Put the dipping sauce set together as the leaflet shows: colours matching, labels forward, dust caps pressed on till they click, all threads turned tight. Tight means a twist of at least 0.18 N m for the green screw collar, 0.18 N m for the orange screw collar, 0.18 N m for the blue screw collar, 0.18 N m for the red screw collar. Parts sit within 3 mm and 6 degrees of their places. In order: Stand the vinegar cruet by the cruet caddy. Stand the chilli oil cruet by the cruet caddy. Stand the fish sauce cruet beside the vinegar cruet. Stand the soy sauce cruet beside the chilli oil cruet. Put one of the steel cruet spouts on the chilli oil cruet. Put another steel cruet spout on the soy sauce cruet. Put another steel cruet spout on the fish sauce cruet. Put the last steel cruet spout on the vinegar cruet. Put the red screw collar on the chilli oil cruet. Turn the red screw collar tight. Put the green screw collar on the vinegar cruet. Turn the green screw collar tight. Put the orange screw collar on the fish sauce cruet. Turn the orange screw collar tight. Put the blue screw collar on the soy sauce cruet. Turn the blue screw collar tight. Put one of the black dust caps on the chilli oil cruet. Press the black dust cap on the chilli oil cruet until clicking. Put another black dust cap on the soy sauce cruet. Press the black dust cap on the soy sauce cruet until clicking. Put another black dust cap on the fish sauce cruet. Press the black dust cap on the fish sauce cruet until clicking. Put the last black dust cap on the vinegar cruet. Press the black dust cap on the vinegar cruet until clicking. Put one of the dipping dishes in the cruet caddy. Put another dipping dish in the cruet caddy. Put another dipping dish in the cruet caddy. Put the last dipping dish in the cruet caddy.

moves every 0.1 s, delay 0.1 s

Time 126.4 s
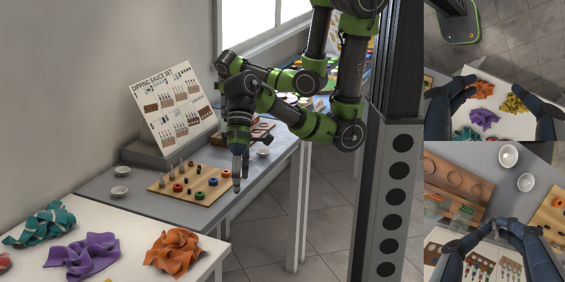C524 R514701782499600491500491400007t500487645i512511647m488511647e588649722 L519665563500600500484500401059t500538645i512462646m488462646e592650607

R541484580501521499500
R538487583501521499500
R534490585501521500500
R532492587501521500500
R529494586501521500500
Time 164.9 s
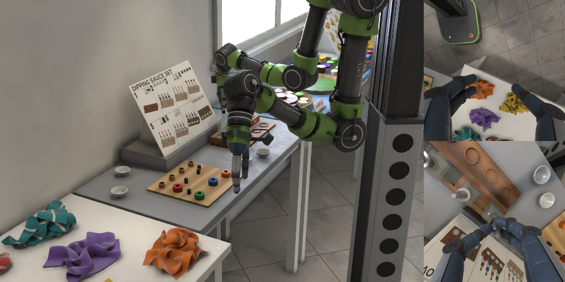C524 R511700798506600492535491407004t500489645i512509646m488511646e580648731 L518665563500600500484500401059t500538645i512462646m488462646e592650607

R501510499
R501507499
hold
hold
hold
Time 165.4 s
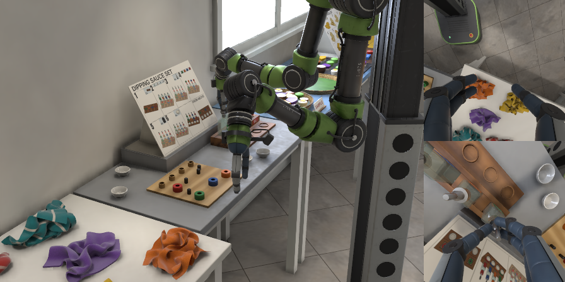C524 R511704798506600492535491407004t500489645i512509646m488511646e580648731 L519665563500600500484500401059t500538645i512462646m488462646e592650607

Ri500499500
Rt500501500i500499500m500499500
Rt500499500i500501500m500501500
Rt500498500i500503500m500502500
Rt500496500i500504500m500504500
R501499500t500495500i500505500m500505500
R501493500t500488500i500516500m500514500
R501485500t500482500i500522500m500519500
R501473500i500518500m500515500
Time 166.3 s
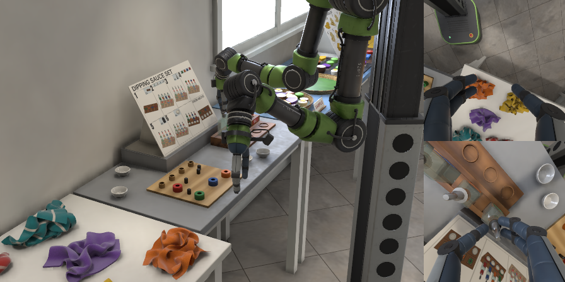C524 R511704798506600492535490407023t500479645i512518646m488520646e580648731 L519665563500600500484500401059t500538645i512462646m488462646e592650607

R501464499
R500463495t500496500
R497470489
R491486477500500500500
R485501463
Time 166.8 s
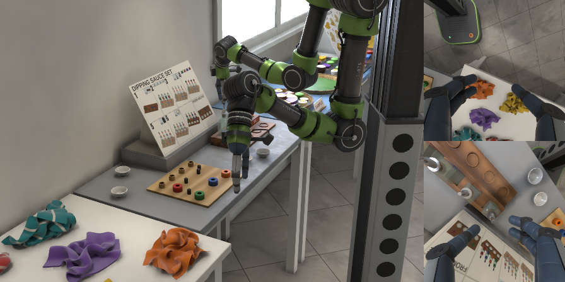C524 R510691797506600492535491407048t500467645i512533646m488532646e579648731 L519665563500600500484500401059t500538645i512462646m488462646e592650607

R479514447500501500500
R475520435501502501500
R472524427
R470525424501502501500
R469526424501502501500
